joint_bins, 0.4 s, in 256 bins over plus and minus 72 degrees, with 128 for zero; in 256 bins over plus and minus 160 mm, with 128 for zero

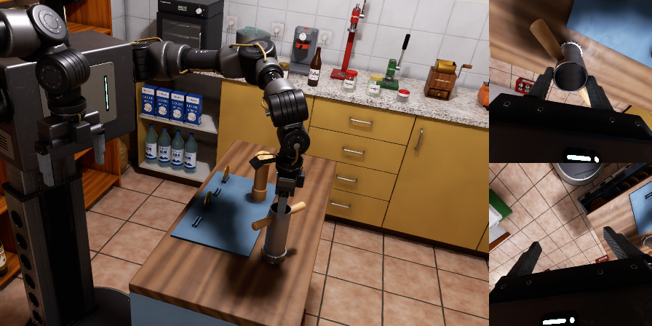R joints 132 30 -93 138 -73 37 -157, 346 -173 341, 0 0 -100, 0 100 0, 110. L joints 103 20 -112 69 -78 18 168, 629 233 170, 0 0 -100, -48 88 0, 59. Torso joints 802. Camera 1050 -615 825, -47 73 -49, 80 59 9

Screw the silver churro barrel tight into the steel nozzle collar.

128 128 128 128 128 128 128 255 128 128 124 129 132 129 121 105 129
